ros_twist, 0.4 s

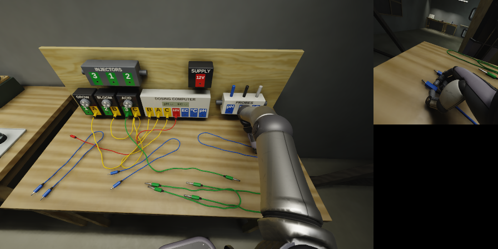R 425 -447 0, -18 -53 -83, -94 33 -1, 3, tips 14 26 91, 15 49 92, 6 36 63, -9 34 56. Base. Head -12 48. Camera 128 -18 603, 66 -14 -74, -21 -98 0

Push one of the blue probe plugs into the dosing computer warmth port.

twist: {linear: {x: 0.000, y: 0.000, z: 0.000}, angular: {x: 0.00, y: 0.00, z: 0.00}}
gripper: {position: 0.000}
thumb: {thumb_x: 0.003, thumb_y: 0.018, thumb_z: -0.011}
index: {index_x: 0.005, index_y: -0.013, index_z: -0.014}
middle: {middle_x: 0.001, middle_y: 0.000, middle_z: -0.007}
ring: {ring_x: 0.000, ring_y: 0.000, ring_z: -0.009}
cmd_vel: {linear: {x: 0.000, y: 0.000}, angular: {z: 0.000}}
head: {pan: 0.00, tilt: 0.00}
